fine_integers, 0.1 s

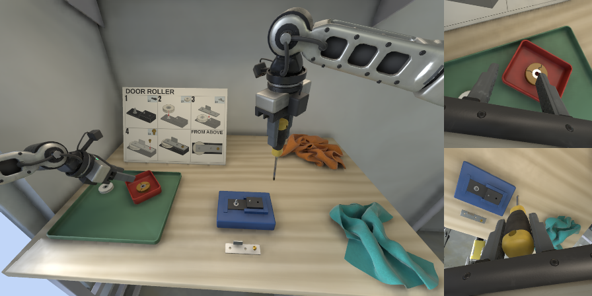R 463 -204 254, 8 -13 -99, 46 -87 15, 33. L 604 226 71, 47 -46 -76, -70 -71 0, 56. Base. Head -9 34. Camera 127 -14 470, 81 -13 -57, -16 -99 0
46275,-20445,25358,29100,7239,725,3293,60446,22621,7054,25189,-10302,9352,5589,0,0,0,-1636,6014

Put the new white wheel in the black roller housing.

46263,-20435,25397,29096,7239,730,2297,60828,24730,7123,26305,-8283,9902,5589,-1,1,2,-1613,6006
